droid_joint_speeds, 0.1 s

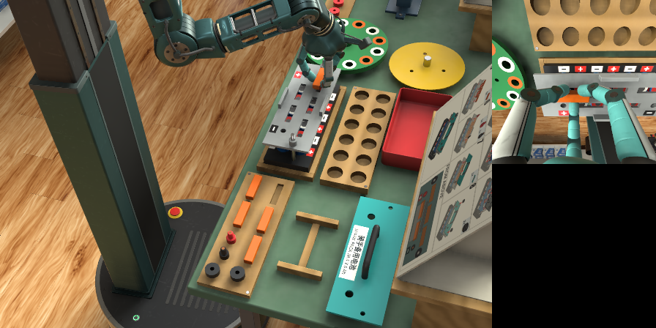R joints -19 1 106 23 -74 147, 397 156 106, -3 0 -100, -60 -80 1, 20, tips 0 -18 151, 14 8 150, -19 11 152. Torso joints 803. Base. Camera 563 -1014 1114, -21 64 -74, 97 22 -8

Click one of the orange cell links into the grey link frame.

[0.12, 0.02, -0.07, 0.19, -0.03, -0.18, 0.96, 0.000, 0.000, 0.000, 0.000, 0.000, 0.000, 0.000, 0.000, 0.000, 0.000, 0.000, 0.000, 0.00]
